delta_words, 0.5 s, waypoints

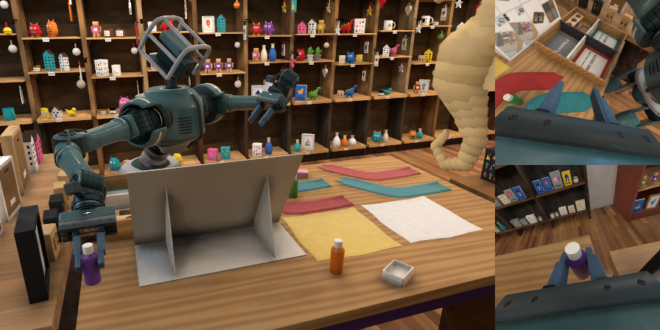R -317 442 679, 27 47 -84, -95 1 -31, 31. L 31 322 1406, -59 66 -47, -62 0 79, 50. Base. Camera 560, 0 33 94, 100 1 0

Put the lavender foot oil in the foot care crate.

R left 5 up 14 away 12 tipaway 0 close 6 L right 0 B500500500
